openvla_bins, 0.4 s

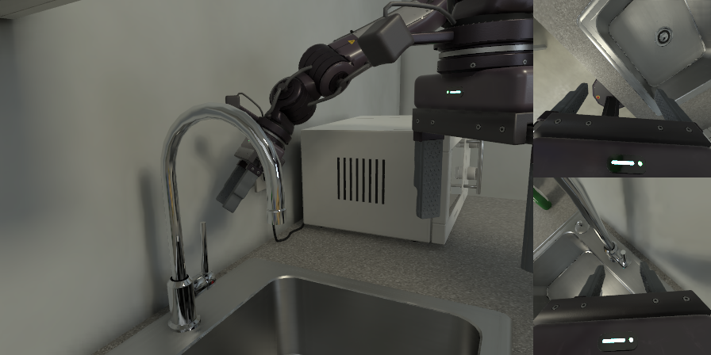R -67 39 674, -55 83 -5, -28 -12 95, 58. L 168 38 316, 5 98 21, -22 -20 96, 110. Camera 372, -5 -98 -22

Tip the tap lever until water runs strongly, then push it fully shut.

155 95 127 128 128 127 255 128 128 128 128 128 128 255
